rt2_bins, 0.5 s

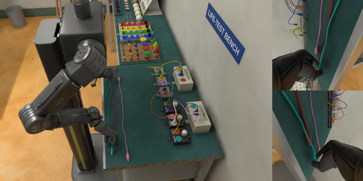R 108 -284 27, -5 -69 -72, 100 0 -6, 3, tips 14 28 104, 13 49 105, 6 37 55, -8 33 50, -18 33 45. L 107 265 24, -3 69 -72, -100 2 6, 1, tips 13 -30 104, 14 -51 105, 6 -36 54, -9 -35 49, -18 -33 44. Base. Camera 157 -894 1050, 8 70 -71, 99 -12 0

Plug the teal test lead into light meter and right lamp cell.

0 176 130 158 184 124 102 255 128 126 129 128 131 129 128 128 126 128 129 126 128 128 127 187 83 163 72 127 132 255 127 133 131 127 122 131 128 128 127 128 127 126 128 127 127 128 128 128
